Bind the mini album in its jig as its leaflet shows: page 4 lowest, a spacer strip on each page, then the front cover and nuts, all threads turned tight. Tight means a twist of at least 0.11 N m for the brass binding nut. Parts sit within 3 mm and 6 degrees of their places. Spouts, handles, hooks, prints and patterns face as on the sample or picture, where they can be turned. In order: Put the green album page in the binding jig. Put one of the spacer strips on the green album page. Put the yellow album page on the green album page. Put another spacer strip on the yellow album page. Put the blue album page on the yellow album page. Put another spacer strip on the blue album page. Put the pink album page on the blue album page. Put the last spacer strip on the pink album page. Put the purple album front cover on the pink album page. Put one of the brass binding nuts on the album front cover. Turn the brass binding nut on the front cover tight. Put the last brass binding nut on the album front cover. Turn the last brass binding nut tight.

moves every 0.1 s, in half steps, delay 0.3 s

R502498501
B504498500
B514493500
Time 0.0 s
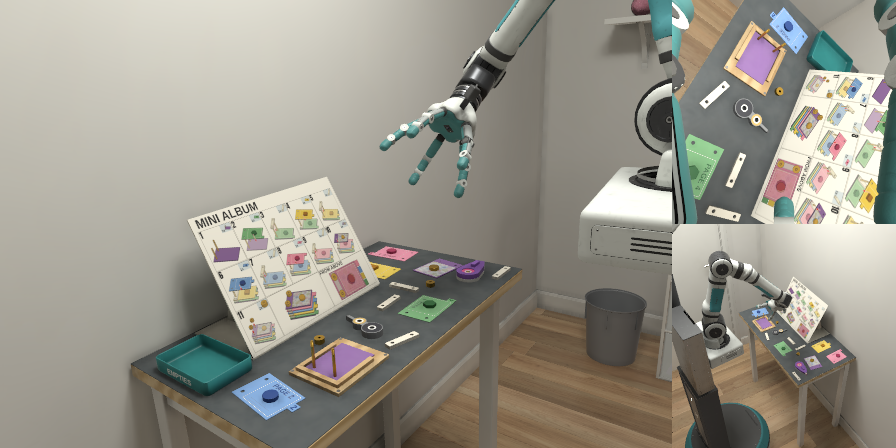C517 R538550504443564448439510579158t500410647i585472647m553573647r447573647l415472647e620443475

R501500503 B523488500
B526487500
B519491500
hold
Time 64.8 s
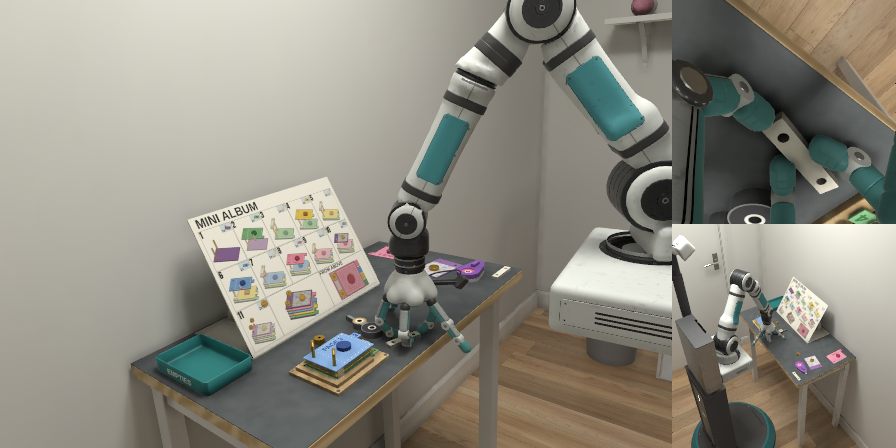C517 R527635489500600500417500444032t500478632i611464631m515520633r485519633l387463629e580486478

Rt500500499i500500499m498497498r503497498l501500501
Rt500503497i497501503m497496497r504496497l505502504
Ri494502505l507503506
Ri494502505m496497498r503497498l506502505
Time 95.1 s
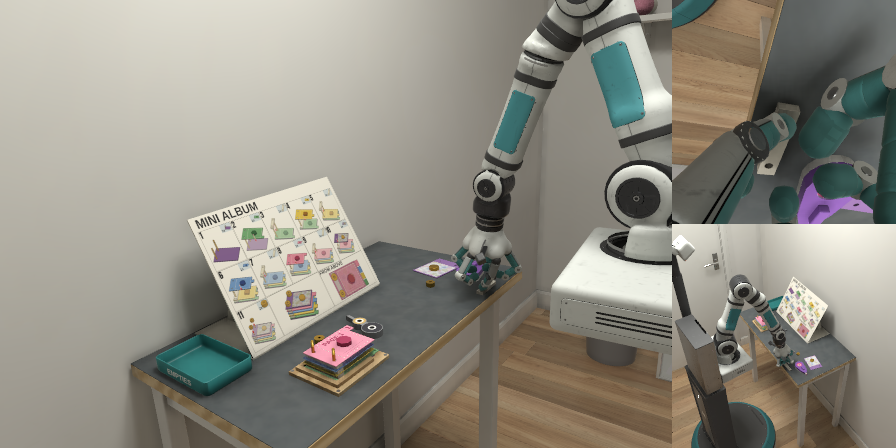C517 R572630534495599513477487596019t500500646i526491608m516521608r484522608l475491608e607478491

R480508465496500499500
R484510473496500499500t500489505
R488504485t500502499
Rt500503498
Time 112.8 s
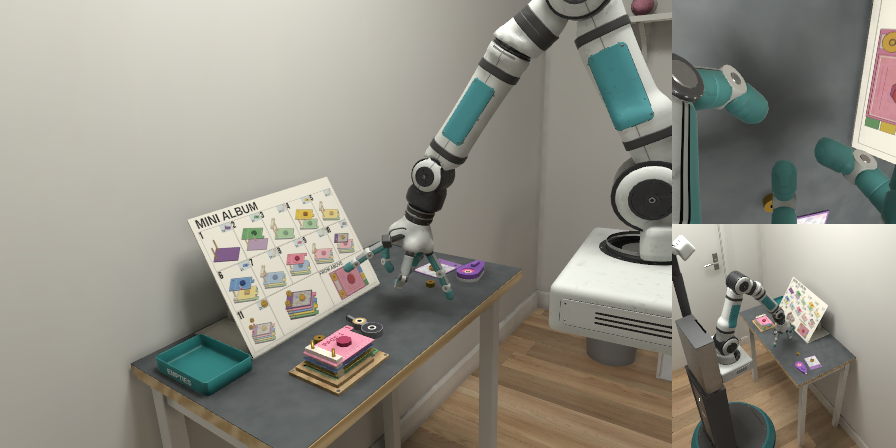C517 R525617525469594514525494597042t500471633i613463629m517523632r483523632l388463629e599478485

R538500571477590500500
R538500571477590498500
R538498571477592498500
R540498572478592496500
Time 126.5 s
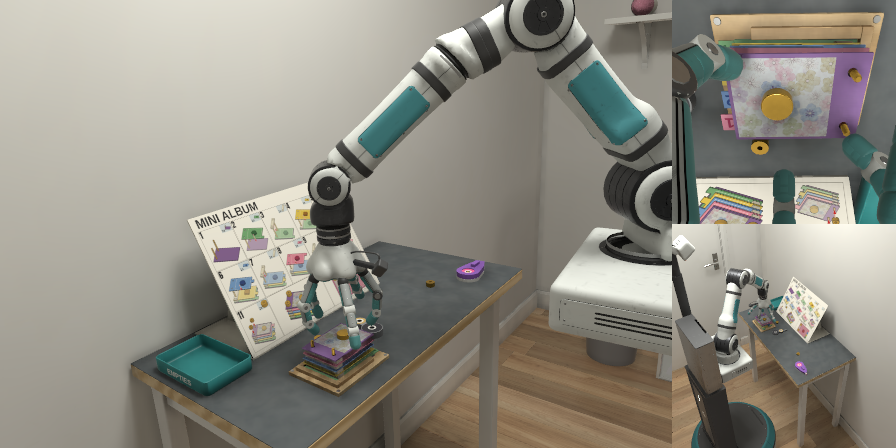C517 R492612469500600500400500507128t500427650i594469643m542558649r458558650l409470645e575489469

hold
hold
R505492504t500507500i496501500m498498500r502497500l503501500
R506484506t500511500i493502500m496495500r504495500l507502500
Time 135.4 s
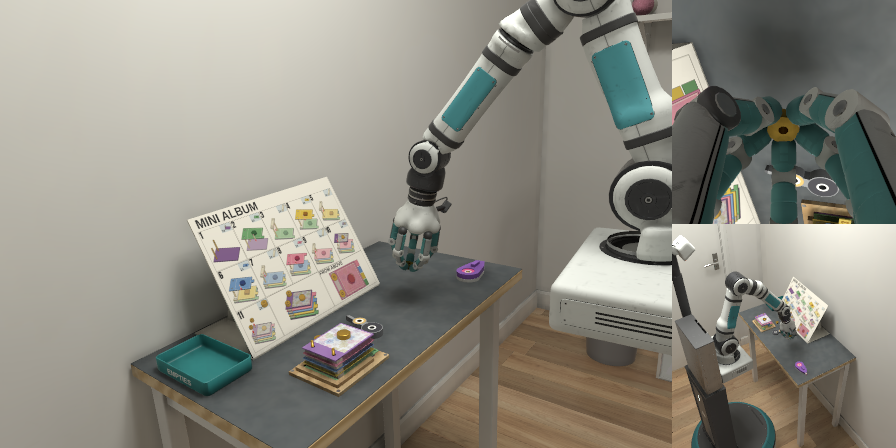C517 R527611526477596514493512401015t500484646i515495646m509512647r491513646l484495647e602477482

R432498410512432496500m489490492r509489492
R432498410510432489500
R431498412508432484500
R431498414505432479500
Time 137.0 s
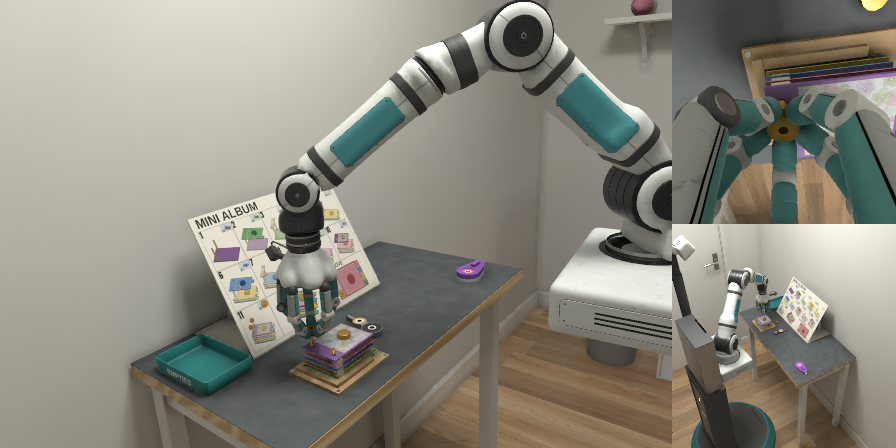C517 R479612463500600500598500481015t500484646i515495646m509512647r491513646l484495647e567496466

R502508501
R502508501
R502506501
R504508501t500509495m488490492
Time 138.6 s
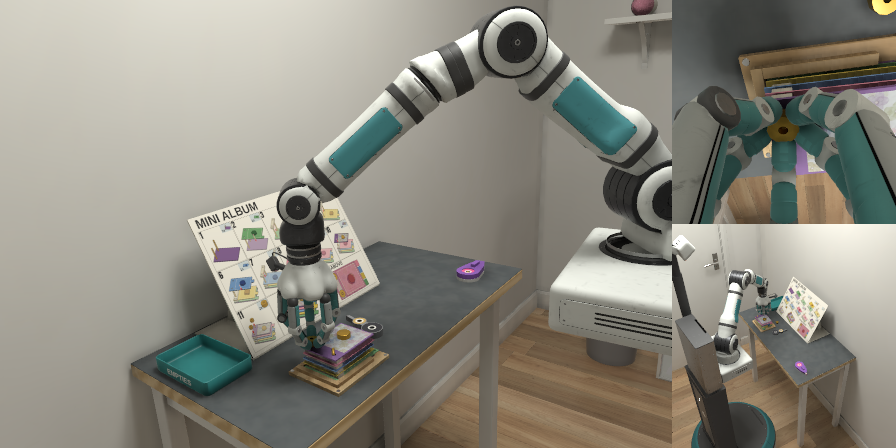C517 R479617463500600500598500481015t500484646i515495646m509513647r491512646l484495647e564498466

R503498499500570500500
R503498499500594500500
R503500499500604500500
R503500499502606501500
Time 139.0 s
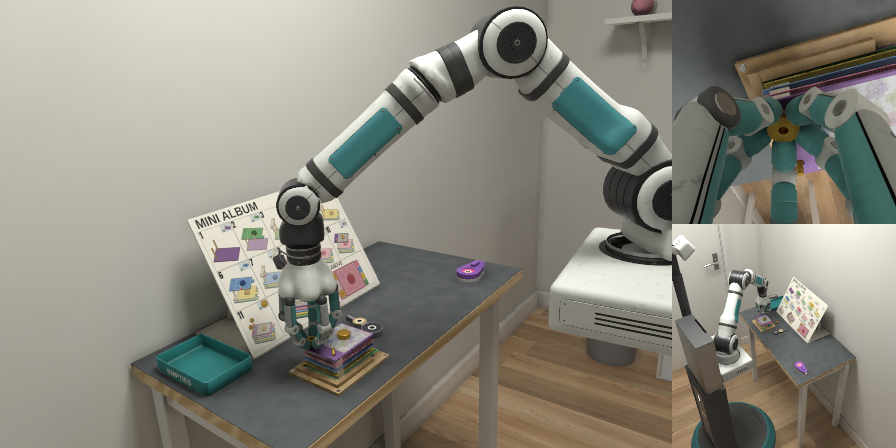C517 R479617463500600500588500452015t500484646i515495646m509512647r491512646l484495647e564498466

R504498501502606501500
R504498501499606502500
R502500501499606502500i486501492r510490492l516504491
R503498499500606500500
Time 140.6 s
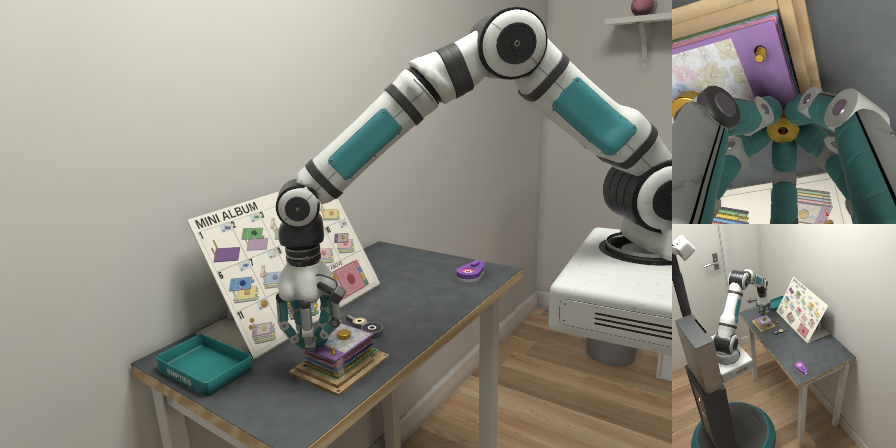C517 R479618463500600501413499549015t500484646i515495646m509512647r491513646l484495647e564498466

R502500501499606502500
R502498501499606502500
R502500501499606502500
R502500501499606502500
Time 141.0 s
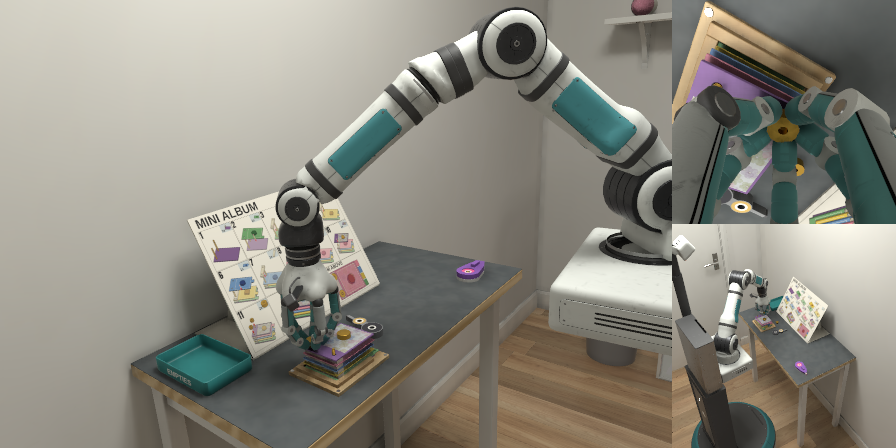C517 R479618463500600501474499596015t500484646i515495646m509512647r491513646l484495647e564498466

R502498501499606502500i487502493m489491493r509489492
R502500501500606500500
R502500501500608500500
R504500501499608502500
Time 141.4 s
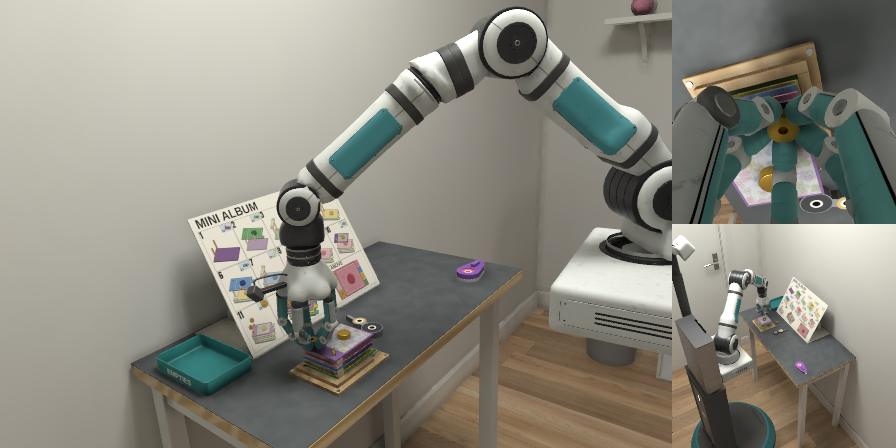C517 R479618463500600500550500587015t500484646i515495646m509512647r491513646l484495647e564498466

R504500501499586502500
R502498501500544500500
hold
hold
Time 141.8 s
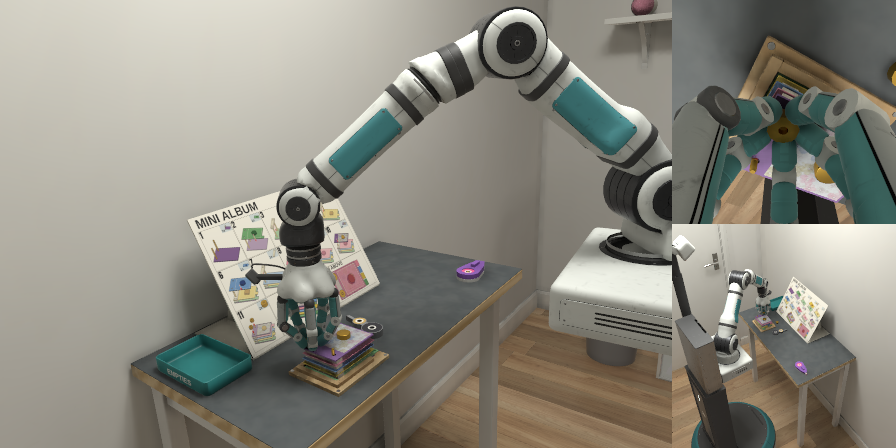C517 R479618463500600500595500530015t500484646i515495646m509512647r491512646l484495647e564498466

R504500501499496502500t500507496i489502494m491492494r508491493l513504493
R504500501500494500500t500503499i496501498m496497498r503497498l505502498
R502500501500488500500t500499500i500499500m500501500r500501500l499500500
R502500501500480500500i501500500r500501500
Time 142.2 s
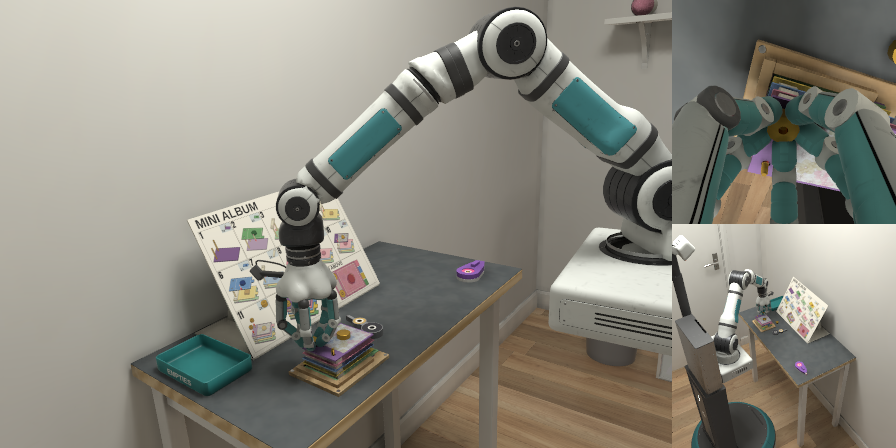C517 R479618463500600500597500526015t500484646i515495646m509512647r491512646l484495647e564498466

R502500501500466500500m501501500r500501500
R502498501500450500500t500499500i501499500l500500499
R502496501500426500500t500497500i502499500m502502500r499502500l498499500
R503494499500406500500t500495499i504498499m502503499r498503499l496498499
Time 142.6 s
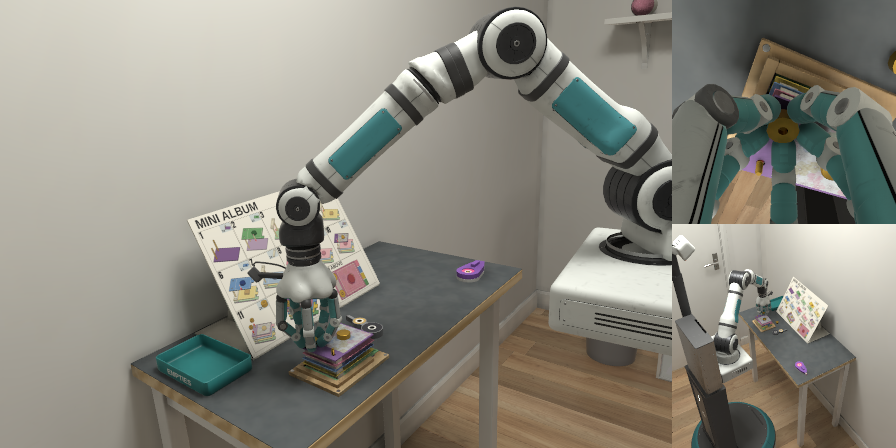C517 R479618463500600500592500540019t500482647i517495647m510514647r490514647l482494647e564499466

R503492499500398500500t500497500i503499500m502502500l497499500
R502492501500396500500t500499500m502503500
R502494501500396500500l499500500
R502496501500396500500
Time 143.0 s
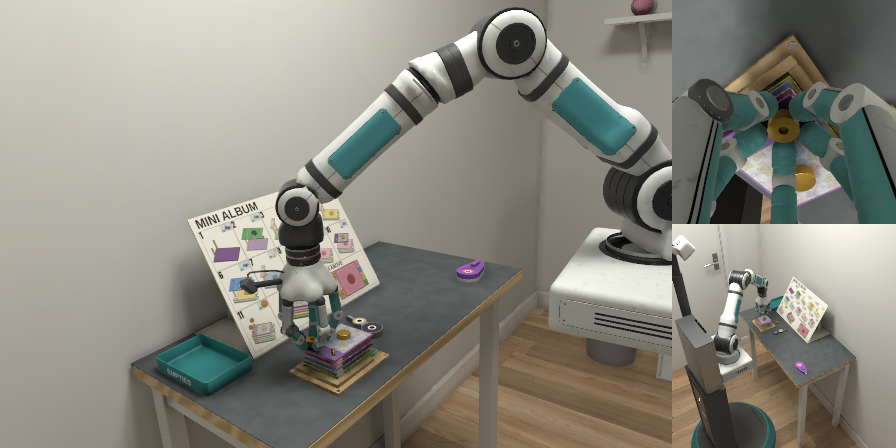C517 R479617463500600501549499587025t500478646i520494646m512516647r488516646l480493647e564498466

R503498499500394500500
R503498499500394500500
R502498501500396500500
R504498501500396500500
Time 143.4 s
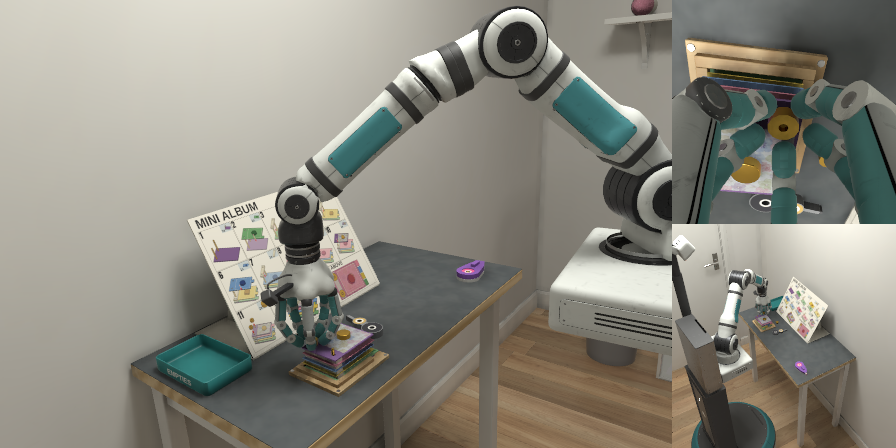C517 R479617462500600501473499596028t500478646i521493647m513518647r487517646l479493647e564498466

R504498501500396500500
R502498501500396500500
R502498501500396500500
R502498501500396500500
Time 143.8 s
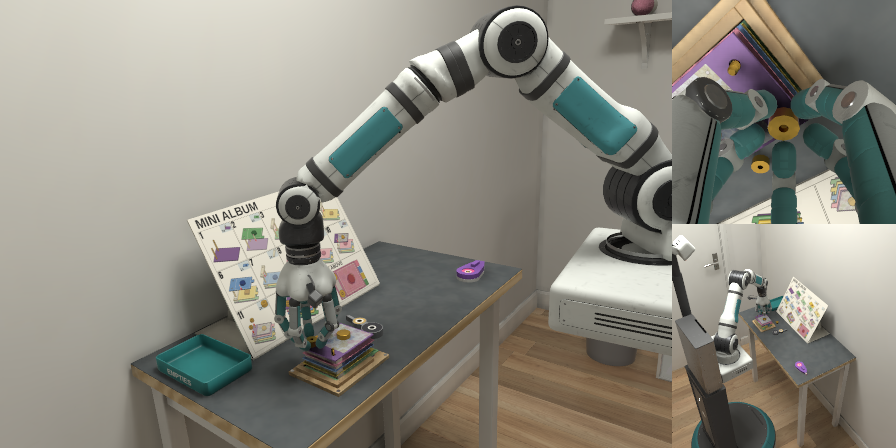C517 R479617463500600501413499550028t500478646i521493647m513518647r487517646l479493647e565498466

R504496501501396498500
R504496499501396498500
R503498499500396500500
R502498501500396500500
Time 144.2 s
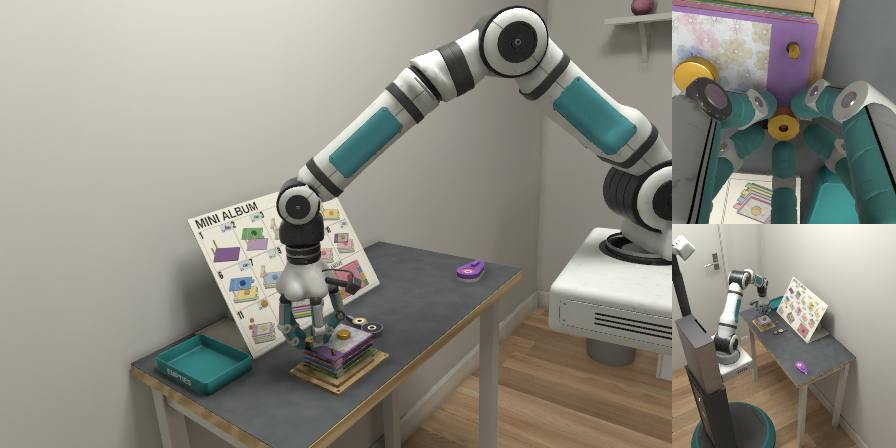C517 R479617463500600500403500475028t500478646i521493647m513518647r487517646l479493647e565498466

R504498501500396500500
R504498501500396500500
R502498501500396500500
R502498501500396500500
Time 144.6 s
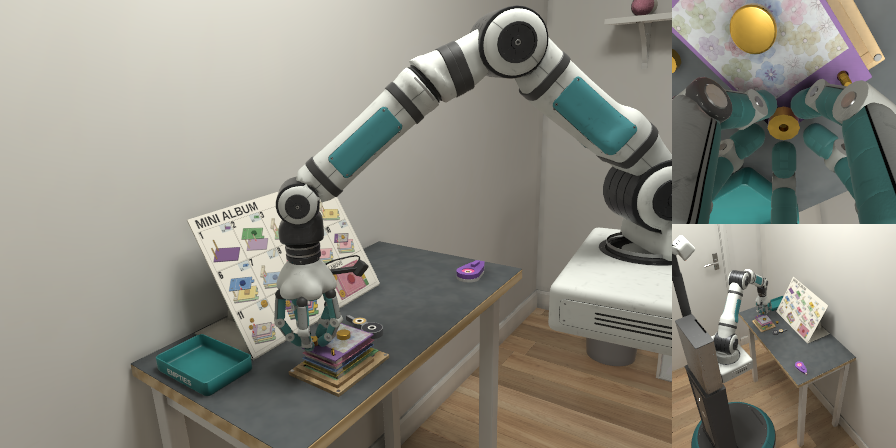C517 R479617463500600500449500414028t500478646i521493647m513518647r487517646l479493647e565498466

R502498501500396500500
R502498501500396500500
R502498501500396500500
R504498501500396500500
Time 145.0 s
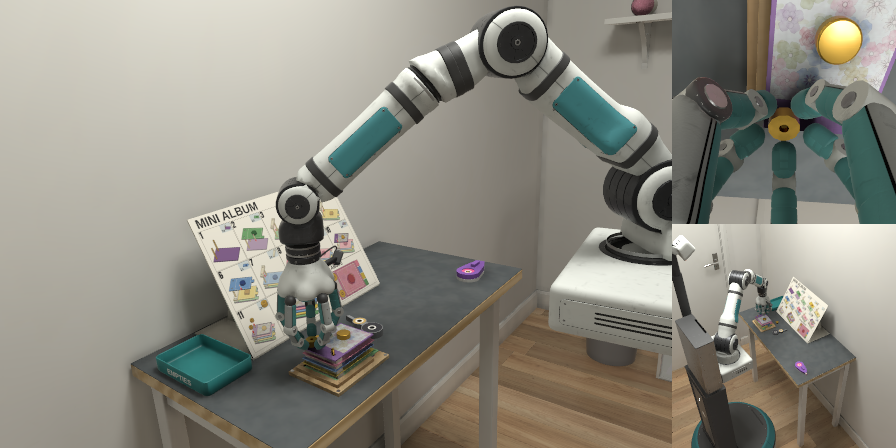C517 R479617463500600500524500403028t500478646i521493647m513518647r487517646l479493647e564498466

R504496501500396500500
R502496501500396500500
R503498499500416500500
R503498499500456500500
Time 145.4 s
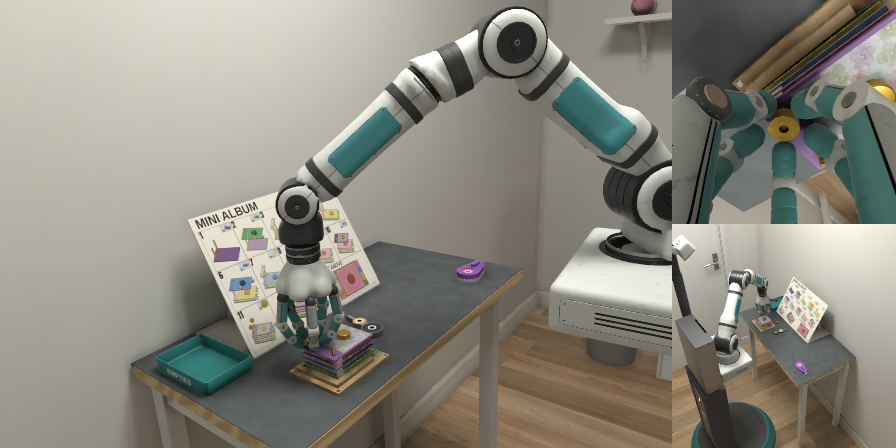C517 R479617463500600500585500447028t500478646i521493647m513518647r487517646l479493647e564498466

hold
hold
hold
Rt500503500i497501500m498497500r501498501l503501500
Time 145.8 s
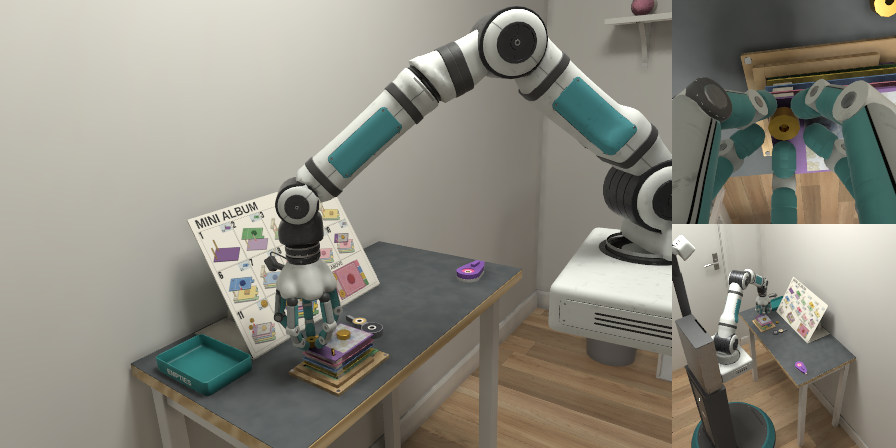C517 R479617463500600500599500484028t500478646i521493647m513518647r487517646l479493647e564498466

R502498501499504502500t500505500i495501500m497496500r502497501l505502500
R502498501499510502500m497495500r503496500
R504498501500518500500t500505500i495502500m497495500r504495500l505502500
R504498501500538500500t500505500i495502500m496495500r504495500l505502500
R502498501500558500500t500501500i498501499m498498499r502498499l502501499
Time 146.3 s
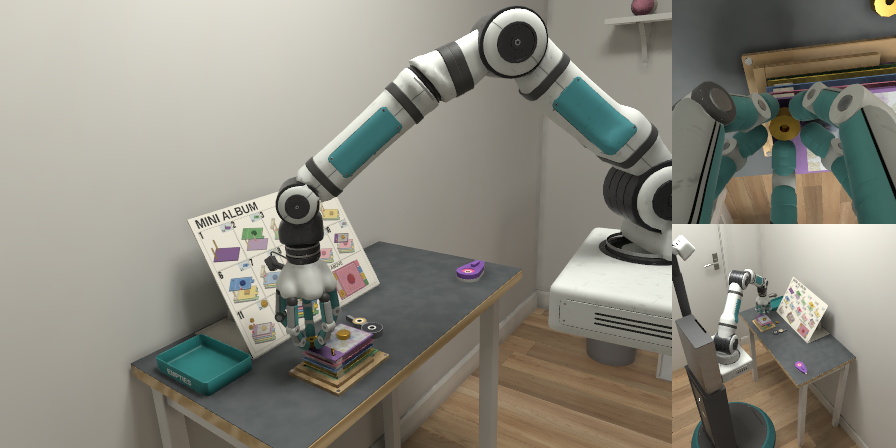C517 R479617463500600500598500480021t500482646i517494647m511515647r489515647l483494647e565498466

R504498501500580500500t500504497i493503495m495494495r504493495l507502495
R504500501500596500500t500508494i488505492m492490491r507489491l512503492
R502498501500602500500t500510494i486506492m491488491r509487491l514503492
R503498499500602500500t500509495i487506492m491489492
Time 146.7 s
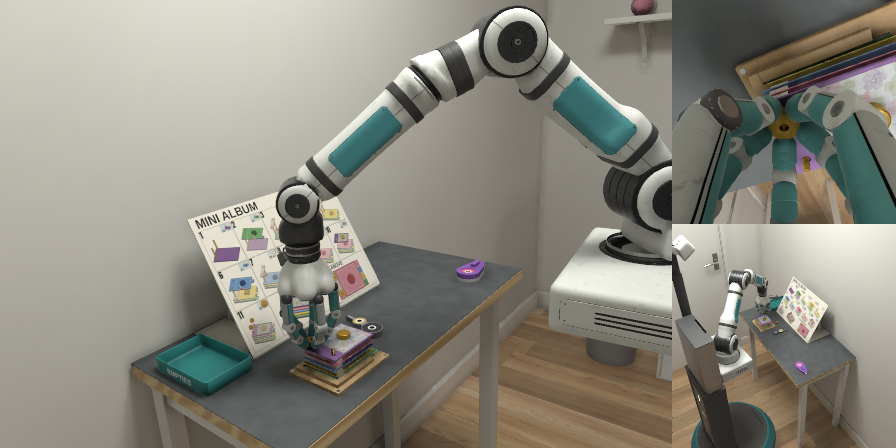C517 R479617463500600500582500442018t500483647i516494647m510513647r490514648l484495647e564498466

R503496499499604502500
R504496499499604502500
R504496501500604500500i488506493r509489492
R502498501500604500500
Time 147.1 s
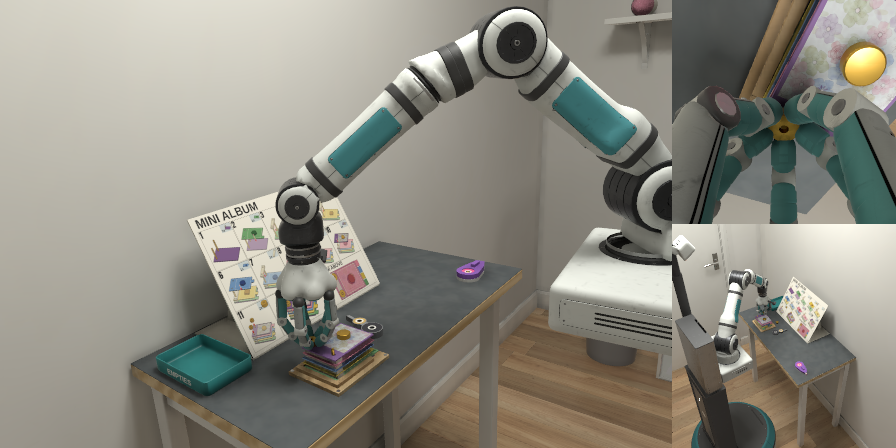C517 R479617463500600500519500402016t500484646i515494646m510512646r490513646l485496646e565498466

R502498501500604500500
R503496499500604500500
R503496499500604500500
R502498501500604500500
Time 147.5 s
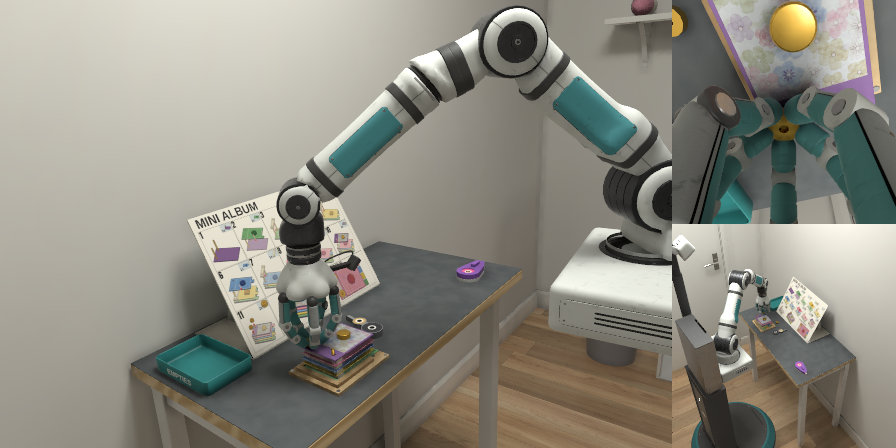C517 R479617463500600500445500417016t500484646i515494646m510512646r490513646l485496646e565498466

R502498501499604502500i488507493m491490493l514502493
R502498501499604502500
R503496499500604500500
R502496501500604500500
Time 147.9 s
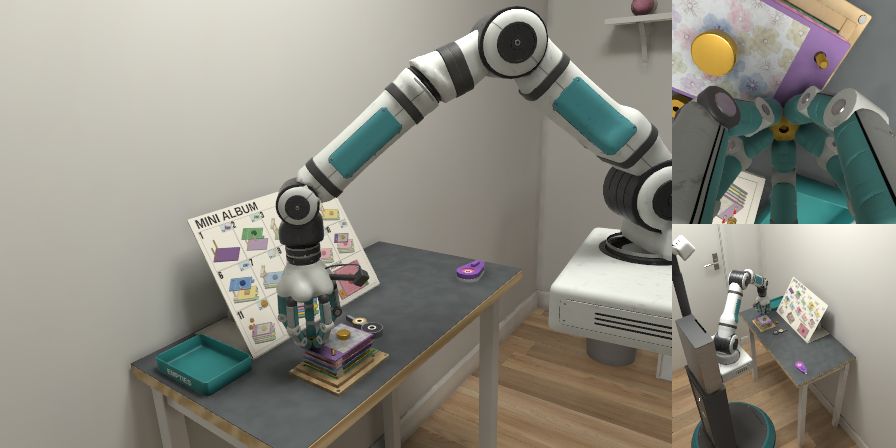C517 R479617463500600500402500479016t500484646i515494646m509512646r490513646l485496646e564498466

R502498501500604500500
R502498501499604502500
R502498501499604502500
R502496501500604500500
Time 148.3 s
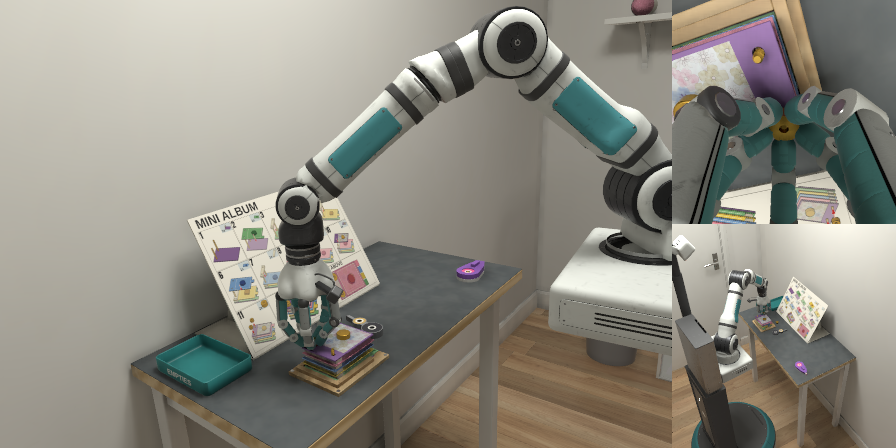C517 R479617462500600500416500554016t500484646i515494646m509513646r490513646l485495646e564498466

R502496501500604500500
R502498501499604502500
R504498501499604502500
R504496501500604500500
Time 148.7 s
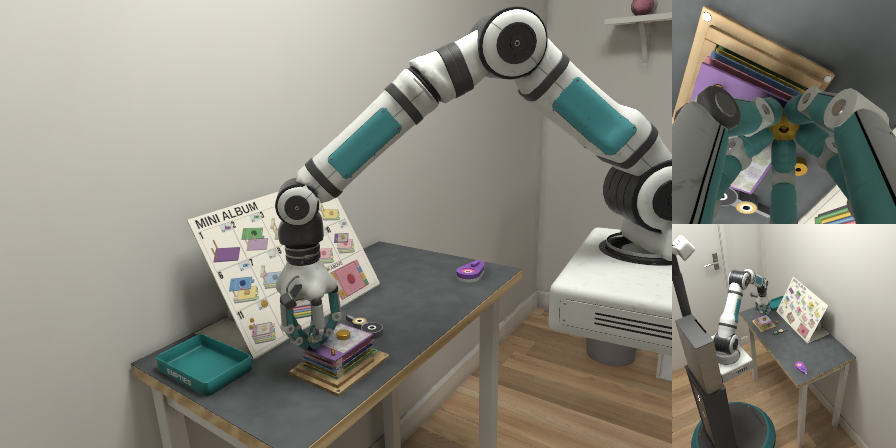C517 R479617462500600500477500597016t500484646i515494646m509513646r490513646l485495646e564498466

R502496501500604500500
R502498501500604500500
R502498501500604500500
R502498501500604500500
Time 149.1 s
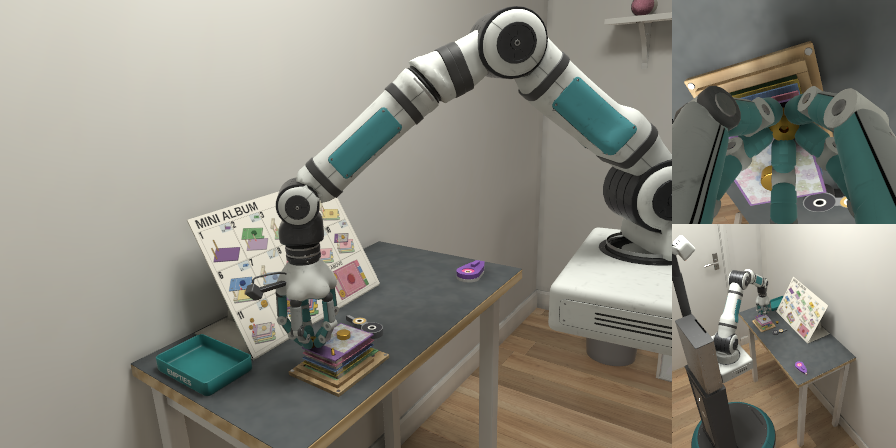C517 R479617463500600500552500585016t500484646i515494646m509513646r490513646l485495646e564498466

R504496501502584501500
R504496501502544501500
hold
R502498501
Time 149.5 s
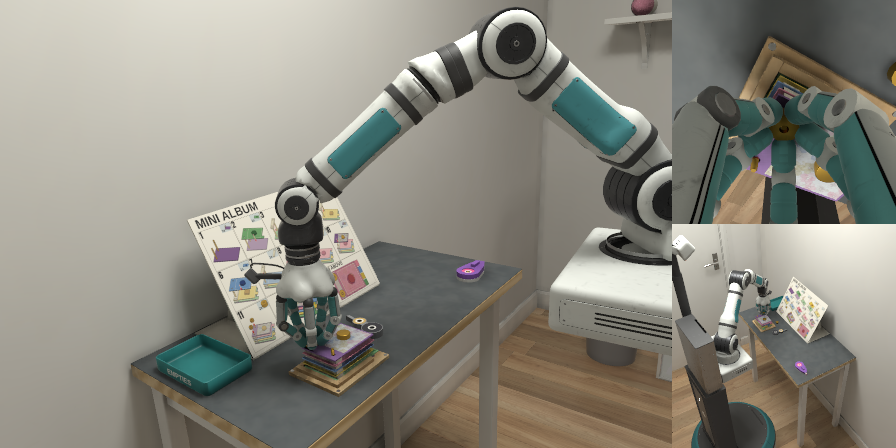C517 R479617463500600500595500530016t500484646i515494646m509513646r490513646l485495646e564498466

hold
R502498501499498502500t500504498i493504496m495494496r505494496l508501496
R502496501499496502500t500501500i499500500m500499500r501499500l501500500
R502496501500492500500t500499500i501500500m501500500r500501500l499500500
R502498501500486500500i501500500m500501500
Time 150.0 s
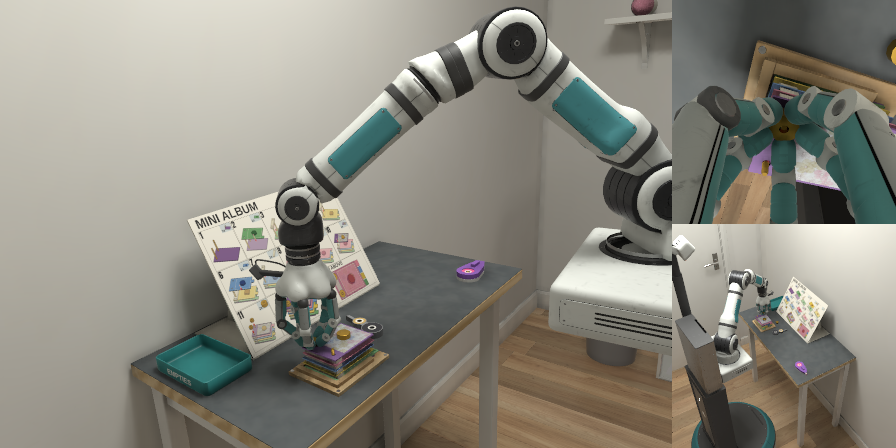C517 R479617463500600501597500525016t500484646i515495646m509513646r490513646l485495646e564498466

R503498499500476500500t500499499m500500499r500500499l500500499
R504498499500460500500i501499499m501501499r500500499l499499499
R502498501500438500500t500496499i503499499m502502499r498503499l496499499
R502498501500416500500t500496500i503499500m503503500l497499500
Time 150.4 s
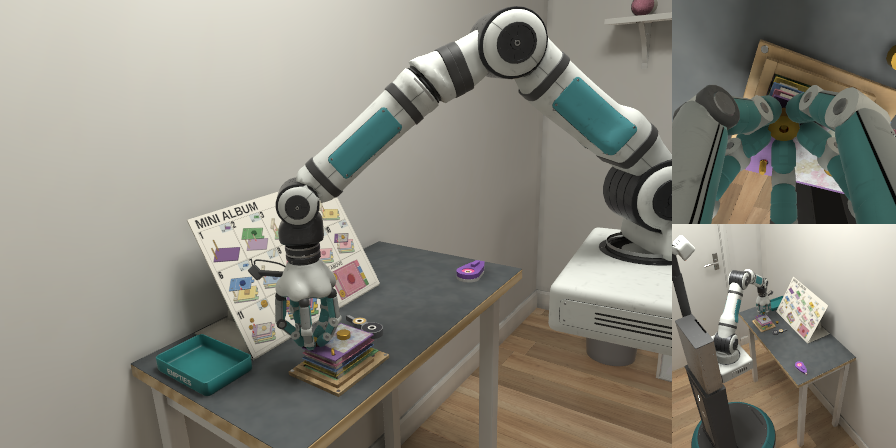C517 R479617463500600500594500533020t500483646i516494647m510515647r489515647l483495647e564498466

R502498501500402500500t500497500m502502500r498502500
R504498499500396500500t500499501i502499501l499499501
R504498499500396500500i502500500
R502498501500396500500l499500500
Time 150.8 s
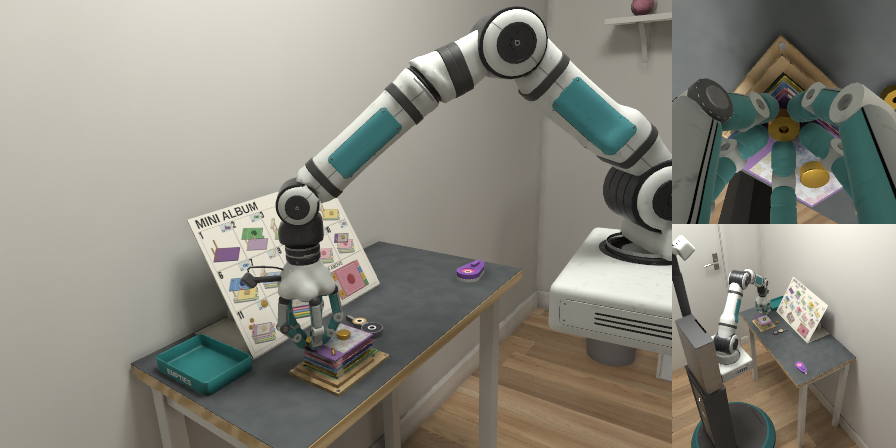C517 R479617463500600501566500575026t500479646i519493646m512517646r487517646l481494646e564498466

R502496501500396500500l499500500
R502496501500396500500
R504498499500396500500
R504498501500396500500
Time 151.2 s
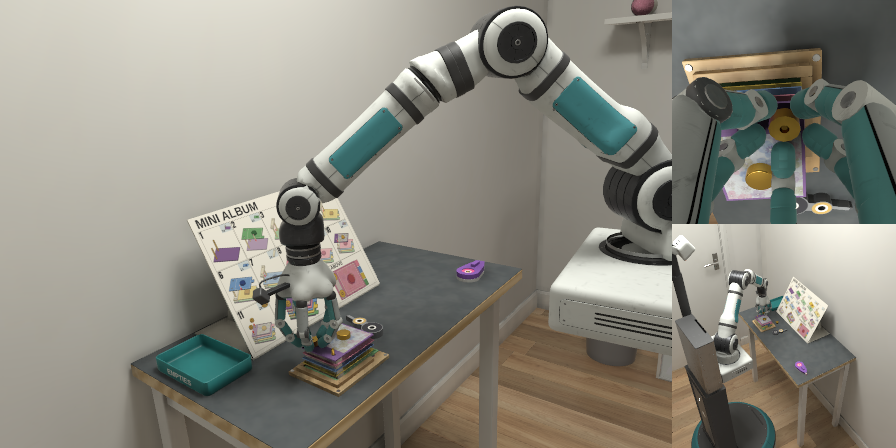C517 R479617463500600500494500600027t500478646i521493646m513517646r487517646l480493646e564498466

R502498501500396500500
R502498501500396500500
R503498499501396498500
R504498501501396498500
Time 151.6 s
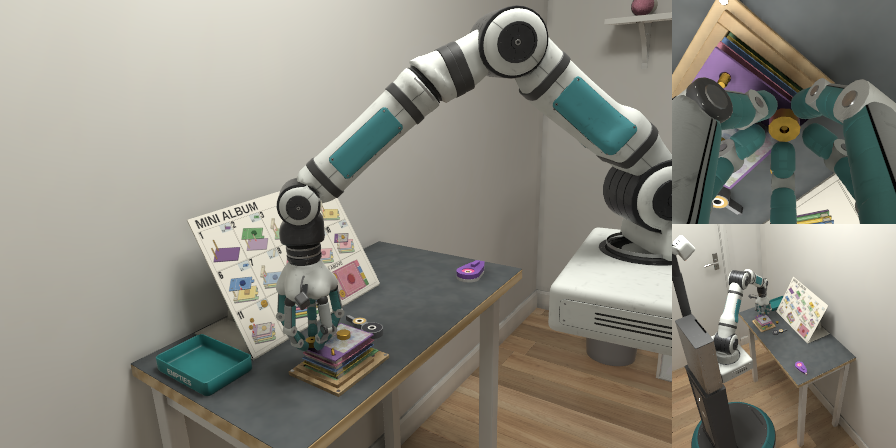C517 R479617463500600500426500567027t500479646i521493646m513517646r487517646l479493646e565498466

R502498501500396500500
R504498501500396500500
R504496501500396500500
R502496501500394500500
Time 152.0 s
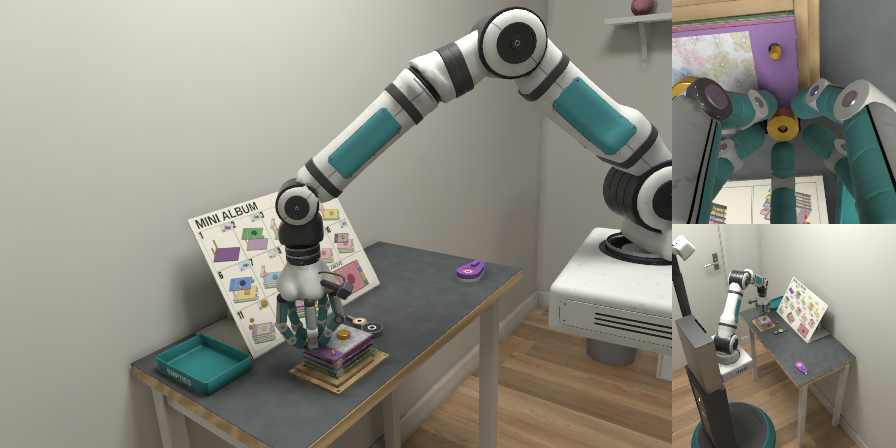C517 R479617463500600500400500496027t500479646i521493646m513517646r487517646l479493646e564498466

R502498501500394500500
R503498499500396500500
R503498499500396500500
R504498501500396500500
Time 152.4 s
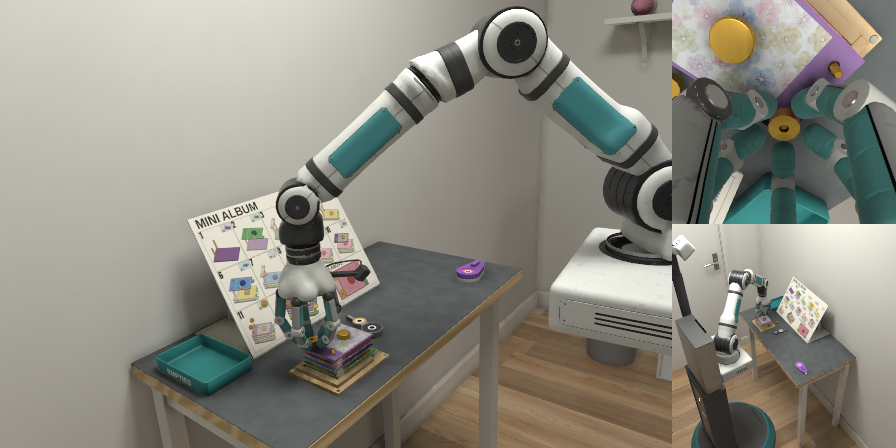C517 R479617463500600500432500427027t500479646i521493646m513517646r487517646l479493646e564498466

R504498501500396500500
R502498501500396500500
R502498501500396500500
R502498501500396500500
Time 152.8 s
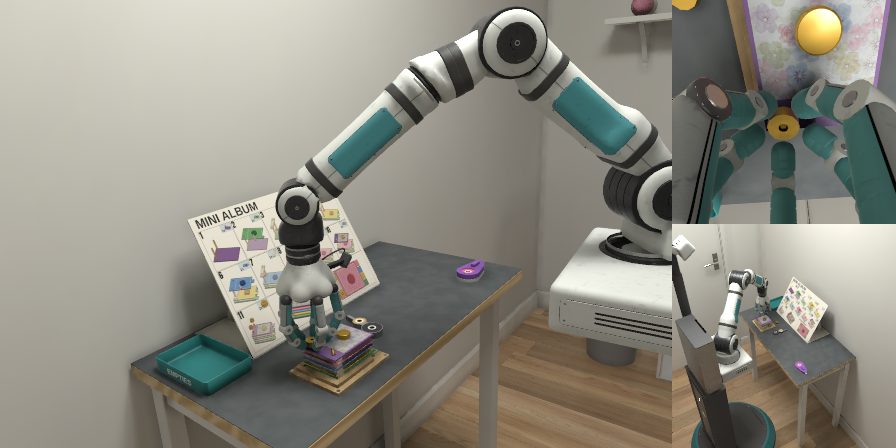C517 R479617463500600500503500400027t500479646i521493646m513517646r487517646l479493646e564498466

R502496501500396500500
R502496501500396500500
R502498501500398500500
R502498501499430502500
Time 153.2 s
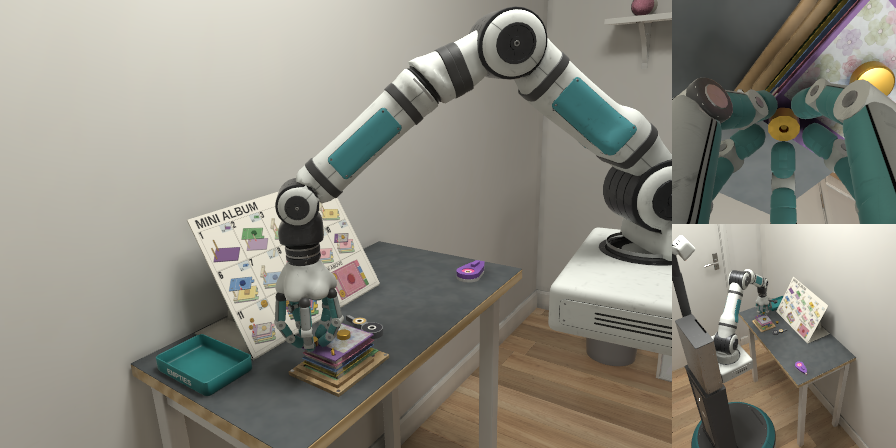C517 R479617463500600500572500431027t500479646i521493646m513517646r487517646l479493646e564498466

R504498501499472502500
hold
R503498499500500500500
Rr501500500l501500500
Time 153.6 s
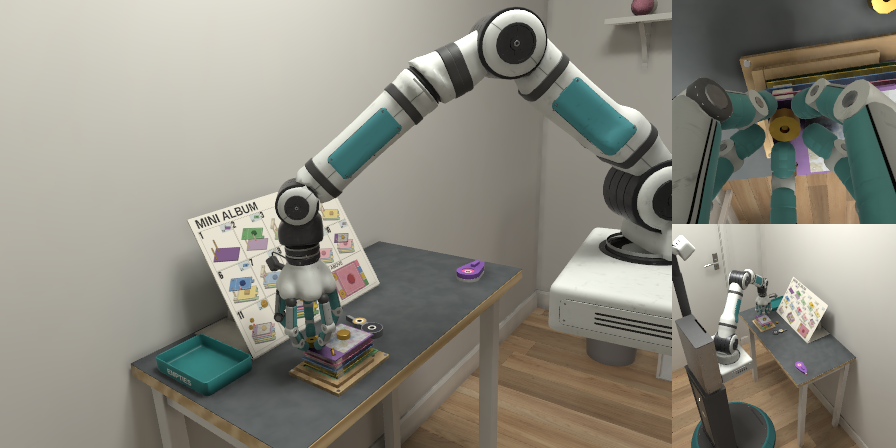C517 R479617463500600500599500484027t500479646i521493646m513517646r487517646l479493646e564498466

R502498501500502500500t500504500i496501500m498497500r503497500l504501500
hold
R504498501500508500500t500505500i496501500m497496500r503497500l505502500
R502498501500516500500t500504500i496502500m497496500r503496500l505502500
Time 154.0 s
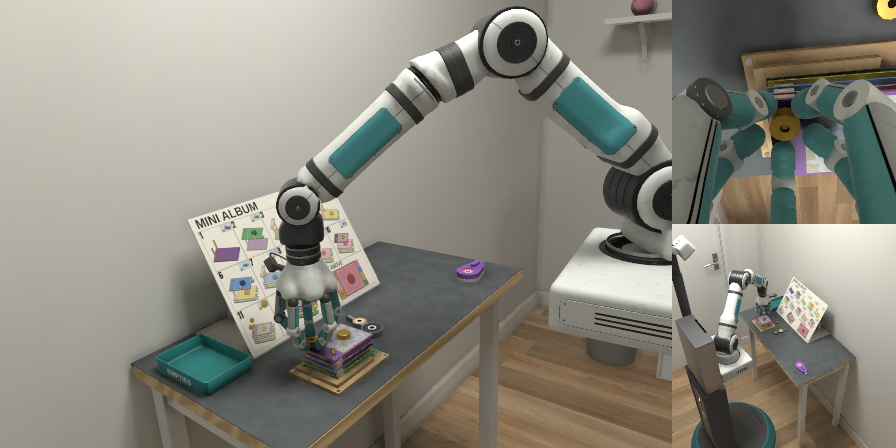C517 R479617462500600500599500484027t500479646i521493646m513517646r487517646l479493647e564498466

R502496501500534500500t500501500i496502500m497496500l505502500
R504498501500554500500t500499500i495502500m500500499r499500500l500500499
R504498501500576500500t500503499i497501499m497497498r502497498l504501498
R503498499499594502500t500508496i493502495m494493495r505492495l510503494
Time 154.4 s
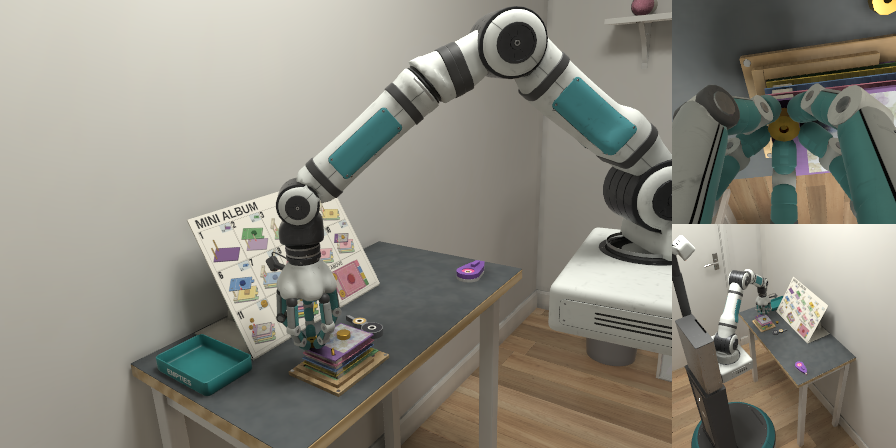C517 R479617463500600500597500475019t500483647i516495647m511515647r490515647l484495647e564498466

R503498499499602502500t500511494i489504492m491489493r508488492l515504492
R503498499500604500500i488505492m491488493r508487492l515504492
R502498501500604500500t500510495r507487492
R502496501500604500500m492489493
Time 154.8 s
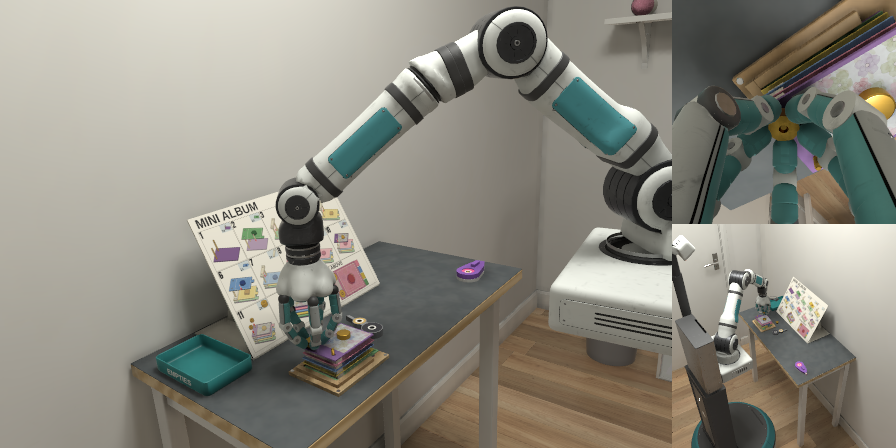C517 R479617463500600500566500425017t500484647i515495646m510513647r491514647l484496647e564498466

R504496501500604500500r506487493
R502498501500604500500
R503498499500604500500
R503498499499604502500
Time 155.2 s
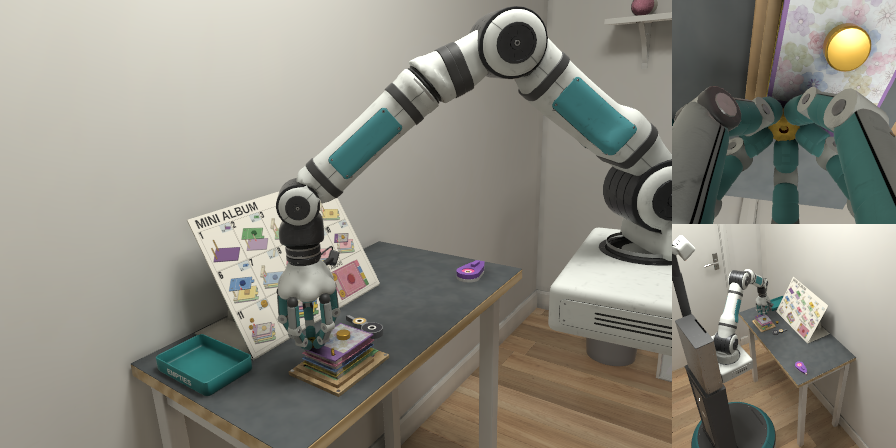C517 R479617463500600500494500400016t500484646i514495646m510513647r492514646l485496647e564498466

R503496499499604502500
R502496501500604500500i489506493r505486492l515503492
R502498501500604500500
R502498501500604500500
